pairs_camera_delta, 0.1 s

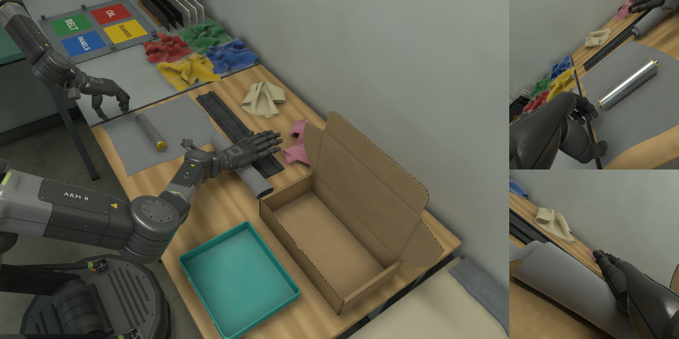R -5 -24 1154, 40 34 85, 69 -72 -4, 30, tips 57 103 74, 27 144 97, 4 153 102, -17 144 98, -40 123 85. L -427 -172 1190, 2 65 76, -84 43 -34, 44, tips 15 -17 124, 21 -76 125, 4 -76 125, -13 -77 121, -27 -79 109. Base. Camera 841, 0 -65 -76

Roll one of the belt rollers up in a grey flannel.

R: position x=+7 y=-3 z=+4 rotation rx=+0.1 ry=+0.3 rz=-0.2 grip=+1 thumb thumb_x=-1 thumb_y=+0 thumb_z=+0 index index_x=+0 index_y=+0 index_z=+0 middle middle_x=+0 middle_y=-1 middle_z=+0 ring ring_x=+0 ring_y=+0 ring_z=+0 little little_x=+0 little_y=-1 little_z=+1 | L: position x=+0 y=+0 z=+0 rotation rx=+0.1 ry=+0.0 rz=+0.0 grip=-1 thumb thumb_x=+0 thumb_y=+0 thumb_z=+0 middle middle_x=+0 middle_y=+0 middle_z=+0 ring ring_x=+0 ring_y=+0 ring_z=+0 little little_x=+0 little_y=+0 little_z=+0 | base forward=+0 left=+0 turn_left=+0.0
